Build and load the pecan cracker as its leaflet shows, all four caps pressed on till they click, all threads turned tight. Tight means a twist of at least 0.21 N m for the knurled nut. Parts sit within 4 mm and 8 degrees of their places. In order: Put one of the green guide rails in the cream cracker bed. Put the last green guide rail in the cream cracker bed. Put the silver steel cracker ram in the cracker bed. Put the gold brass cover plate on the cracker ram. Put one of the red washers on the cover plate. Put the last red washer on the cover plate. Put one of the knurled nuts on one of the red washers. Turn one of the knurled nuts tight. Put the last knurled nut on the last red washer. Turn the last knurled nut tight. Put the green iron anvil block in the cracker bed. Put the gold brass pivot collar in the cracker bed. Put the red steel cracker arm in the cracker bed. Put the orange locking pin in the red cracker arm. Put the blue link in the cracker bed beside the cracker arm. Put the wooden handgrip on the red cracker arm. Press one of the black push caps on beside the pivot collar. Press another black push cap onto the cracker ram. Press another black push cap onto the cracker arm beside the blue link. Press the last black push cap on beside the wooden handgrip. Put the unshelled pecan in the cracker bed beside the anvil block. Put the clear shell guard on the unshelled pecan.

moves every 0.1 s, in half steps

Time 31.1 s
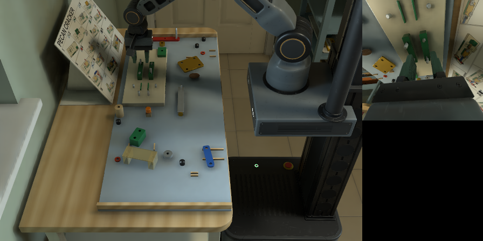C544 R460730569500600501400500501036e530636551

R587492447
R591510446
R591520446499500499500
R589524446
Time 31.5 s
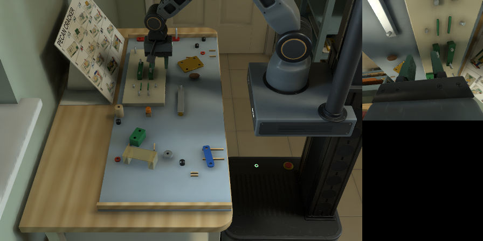C544 R479731558500600501400500501036e542626545

R585530450497500500500
R572534458
R551538471
R530536482
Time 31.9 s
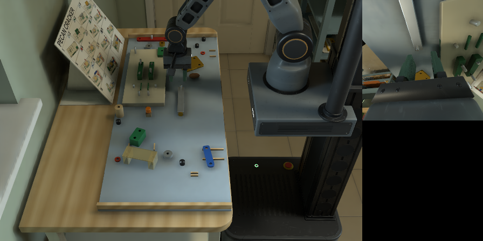C544 R494738549499600500400499501036e547622542

R514524491
hold
hold
hold
hold
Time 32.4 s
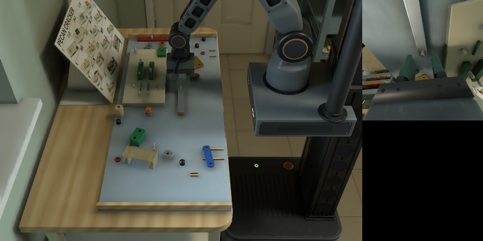C544 R495741547500600500400500501036e545623542

R499512501
R500526503
R500534503
R500530500
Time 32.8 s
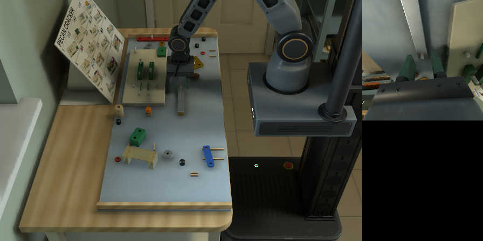C544 R495745548500600500400500501036e542625542

R500524500
R500518500
R500516500
R500514500
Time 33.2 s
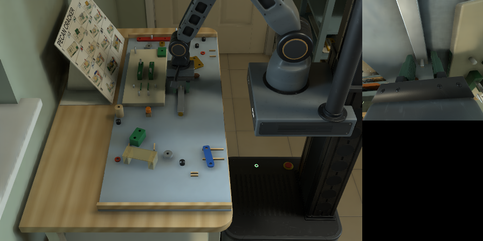C544 R495750548500600500400500501036e539628543

hold
hold
R500500500
R500500500500500500464
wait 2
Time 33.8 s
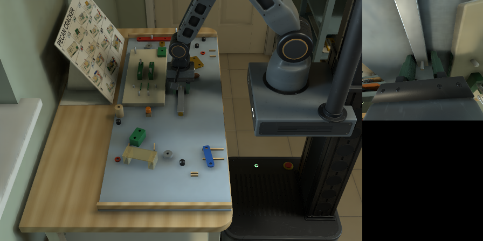C544 R495751548500600500400500501036e538628543

hold
hold
hold
hold
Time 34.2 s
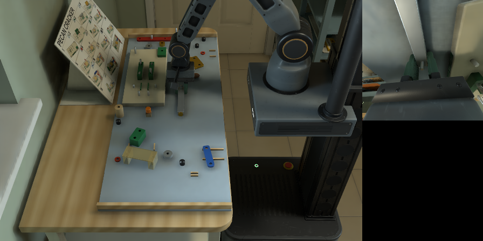C544 R495751548500600500400500501022e538628543

hold
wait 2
R497480503
R492458509
R476444529497500500500
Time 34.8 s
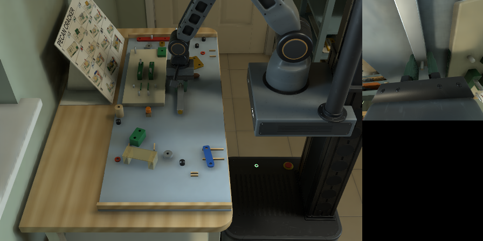C544 R495747549500600501400500501022e541626543

R457442550494500500500
R442448569494500500500
R438456576494500500500
R436462577
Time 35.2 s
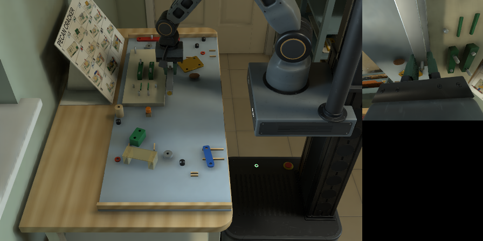C544 R484736562500600498400500501022e541626548

R433462577496500502500
R433462577496500502500
R435466579494500500500
R438478576
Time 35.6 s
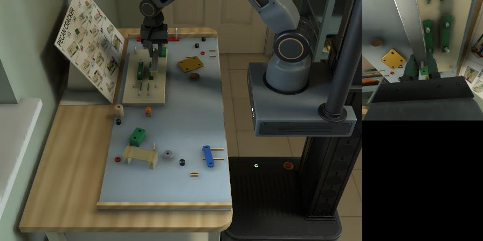C544 R470729578500600495400500500022e536632556

R446496567497500500500
R463518542
R482532522
R495534506499500501500
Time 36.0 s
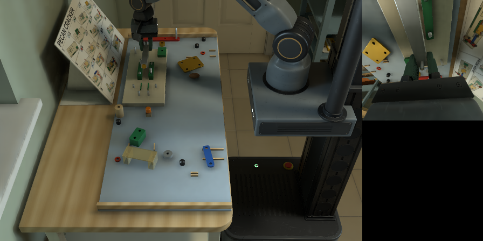C544 R462732588501600494400501500022e530641562

R499528501
R501526499
R501522499
R501512499
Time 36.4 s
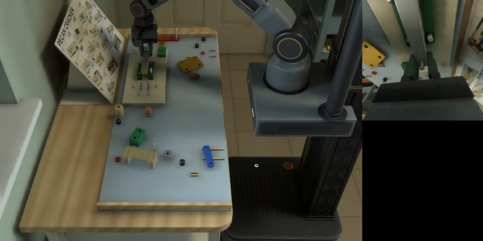C544 R462738589500600494400500500022e528644563

R500502500497500500500
hold
hold
R501498499497500500500
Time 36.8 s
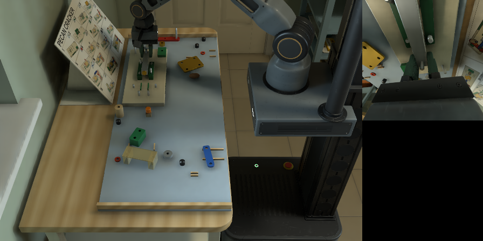C544 R462739589500600494400500500022e528644563

hold
hold
R500496500
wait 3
R499500499497500500500
R499504499
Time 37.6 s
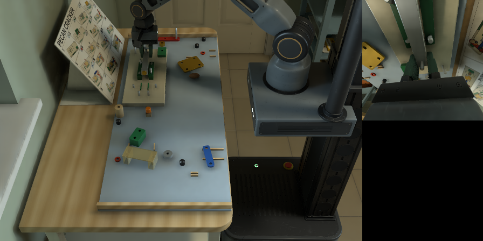C544 R462739588500600493400500500022e527645563

R500508500
R501508499497500500500
R501506499
R500506500
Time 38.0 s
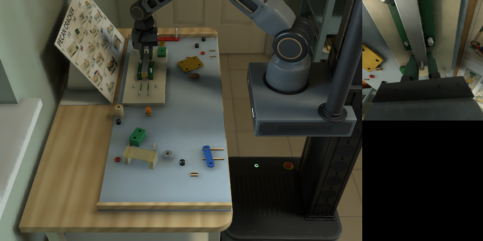C544 R462741588500600493400500500022e527646563

R500508500
R500510500
R501510499503500500500
R501508499507500501500
